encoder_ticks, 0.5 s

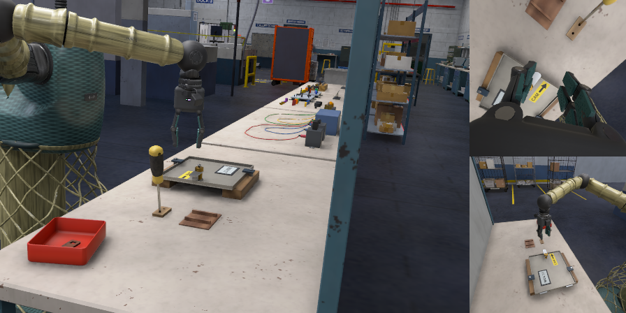R joints 112 43 68 99 -74 -81 -71, 773 -200 178, 0 1 -100, -84 -54 0, 52. Torso joints 643. Camera 1506 -1292 466, -45 86 -24, 87 48 7
3328,2536,2819,3171,1201,1124,1236,52,643

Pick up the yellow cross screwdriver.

3347,2621,2847,3110,1216,1054,869,62,643
